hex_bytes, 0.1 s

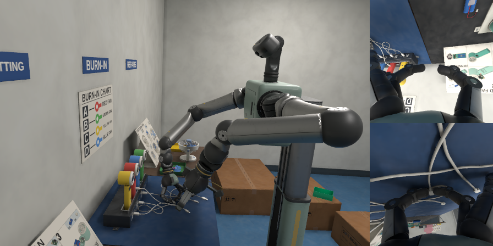R -27 721 1238, 23 90 -37, 92 -8 38, 7, tips 0 -14 129, 23 102 129, 0 11 131, -23 102 130. L 8 472 793, -44 89 14, -30 0 -95, 23, tips 0 21 129, 23 -102 129, 0 -19 131, -23 -101 131. Base. Camera 724, 1 23 97, 100 -5 0

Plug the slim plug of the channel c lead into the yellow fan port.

800800800800800800F388008177F5800800800800800800800800800800800800800800800D21800800800800800800800800800800800800800800800
